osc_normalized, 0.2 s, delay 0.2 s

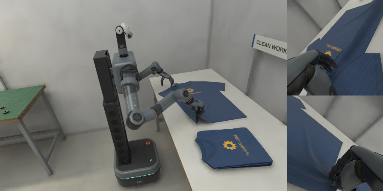R 503 -303 896, 8 1 -100, 100 2 8, 0, tips 15 38 123, 24 50 125, 6 51 124, -13 48 121. L 405 209 881, 1 -1 -100, -93 37 -1, 72, tips 16 -3 123, 28 -91 124, 6 -91 125, -17 -92 121. Base. Camera 88 -1242 1655, 5 86 -51, 99 -12 -11

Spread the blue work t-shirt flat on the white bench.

[0.000, 0.000, 0.000, 0.000, 0.000, 0.000, 1.00, 0.000, 0.000, 0.000, 0.000, 0.000, 0.000, 0.000, 0.000, 0.000, 0.000, 0.000, 0.000, 0.105, 0.111, 0.007, -0.003, 0.005, 0.133, -0.50, 0.000, 0.000, 0.000, 0.000, 0.000, 0.000, 0.000, 0.000, 0.000, 0.000, 0.000, 0.000, 0.000, 0.000, 0.000]
